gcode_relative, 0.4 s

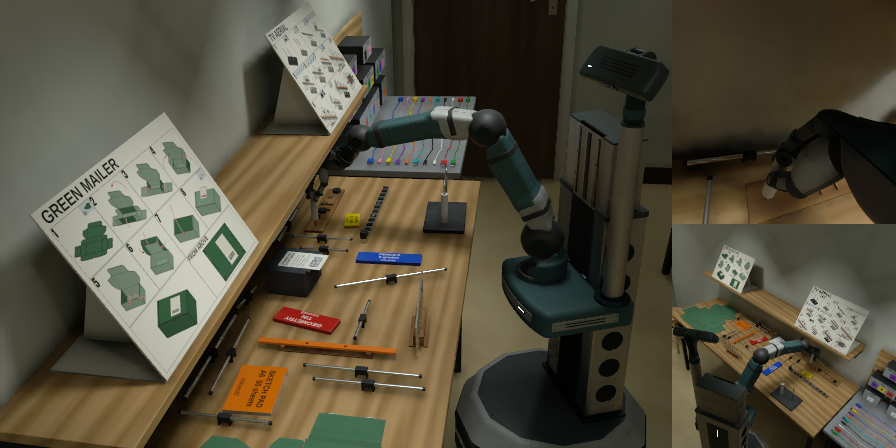R 635 -321 107, 37 20 -91, 48 -88 0, 12, tips 14 33 124, 21 59 126, 4 61 125. Base. Camera 847 1674 1025, -12 -88 -45, -98 17 -7

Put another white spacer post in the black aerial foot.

G91 G1 X-30.9 Y16.9 Z30.0 A-3.3 B-1.1 C1.8 S0.0
